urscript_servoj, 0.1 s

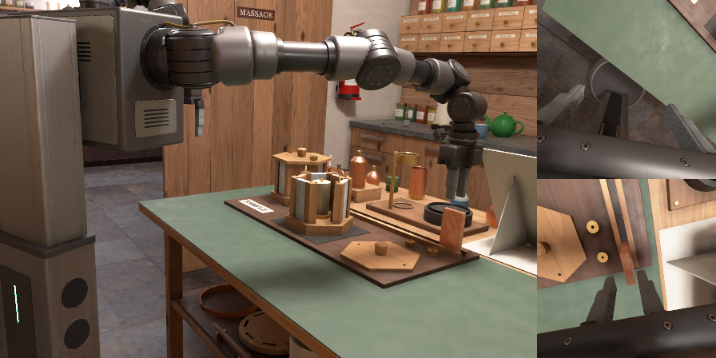R joints 97 45 -143 29 -68 44 15, 536 -690 966, 0 0 -100, 90 -43 0, 30. L joints 126 -5 -104 128 -55 18 -136, 317 -4 1075, 0 0 -100, 0 -100 0, 110. Torso joints 777. Base. Camera -670 -883 1252, 83 50 -23, 52 -85 3
servoj([1.7000, 0.7929, -2.5022, 0.4984, -1.1803, 0.7701, 0.2598]) # right
rq_move(186) # right
servoj([2.1916, -0.0793, -1.8112, 2.2310, -0.9622, 0.3173, -2.3783]) # left
rq_move(0) # left
set_torso([0.777])
set_base([0.000, 0.000, 0.0000])

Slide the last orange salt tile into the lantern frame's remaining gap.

servoj([1.6732, 0.7880, -2.5145, 0.4846, -1.1420, 0.7852, 0.2809]) # right
servoj([2.1933, -0.0787, -1.8092, 2.2322, -0.9621, 0.3192, -2.3766]) # left
set_base([0.000, 0.000, 0.0001])
